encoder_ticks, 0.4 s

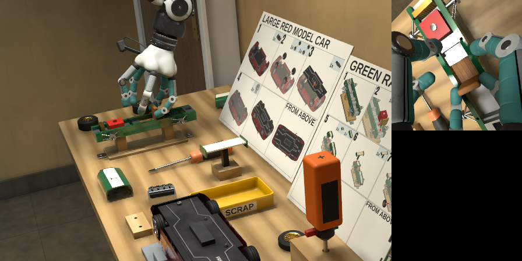R joints 6 50 92 -3 65 -4, 523 -58 105, -45 0 -89, 89 -1 -45, 66, tips 0 -42 146, 38 -13 146, 24 32 146, -25 32 146, -37 -12 145. Torso joints 777. Base. Camera 215 -1505 628, 26 89 -38, 94 -33 -11
2115,2614,3092,2016,2788,2006,66,0,-42,146,38,-13,146,24,32,146,-25,32,146,-37,-12,145,777,0,0,2048

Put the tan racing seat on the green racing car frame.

2115,2606,3101,2016,2787,2005,70,0,-44,146,41,-14,146,25,35,147,-25,35,146,-41,-13,147,777,0,0,2048
